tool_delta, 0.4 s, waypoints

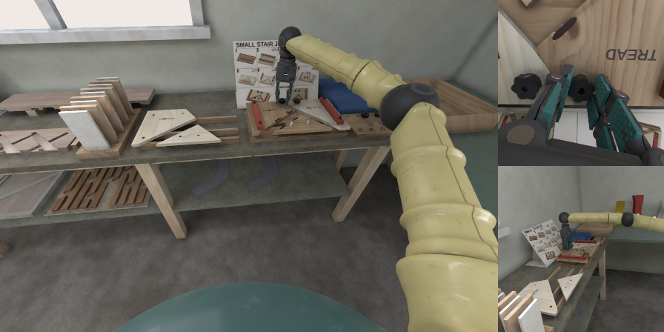R 154 421 858, 0 100 0, -99 0 17, 30. Base. Head -2 45. Camera 495, 0 71 71, 100 0 0

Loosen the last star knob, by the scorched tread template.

R500501500501500435514 B500500500
